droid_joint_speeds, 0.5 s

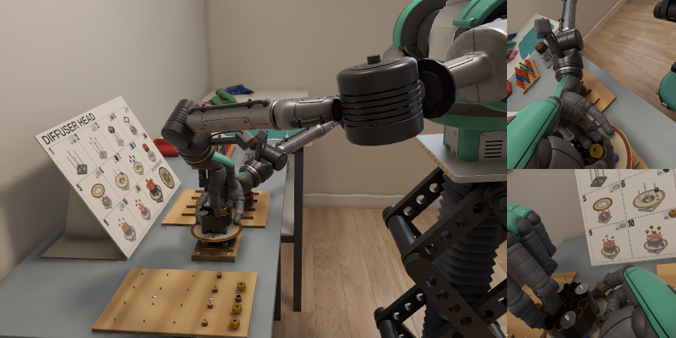R joints 42 25 -66 85 32 -17 84, 527 96 878, 1 86 -51, 100 -1 1, 44, tips 18 7 125, 16 88 126, 6 44 72, -10 41 64, -21 39 58. L joints 83 40 -92 73 122 -70 -81, 510 141 931, 0 0 -100, 24 97 0, 21, tips 15 -29 124, 24 -65 125, 6 -65 125, -10 -40 66, -22 -39 59. Torso joints 312. Base. Camera 372 929 1296, 9 -94 -34, -100 -8 -2

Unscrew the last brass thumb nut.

[0.00, 0.00, 0.01, 0.01, -0.01, -0.01, 0.00, 0.54, 0.000, 0.000, 0.000, 0.000, 0.000, 0.000, 0.000, 0.000, 0.000, 0.000, 0.000, 0.000, 0.000, 0.000, 0.000, 0.04, -0.58, -0.03, -0.74, -0.15, -0.90, -1.27, 0.89, 0.000, -0.013, 0.000, 0.000, 0.012, 0.000, 0.000, 0.010, 0.000, 0.000, 0.000, 0.000, 0.000, 0.000, 0.000, -0.001, 0.000, 0.000, 0.000]
